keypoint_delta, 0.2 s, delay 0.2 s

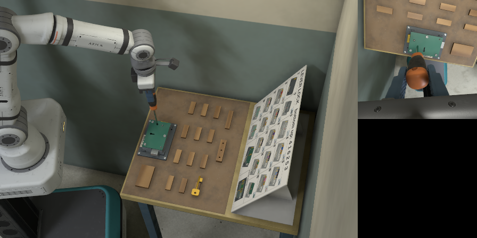R -196 1305 975, 0 100 0, 2 0 -100, 32. Base. Camera 1544, -7 83 55, 100 8 0

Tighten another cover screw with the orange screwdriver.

R490500512484500460515500541 B500500500
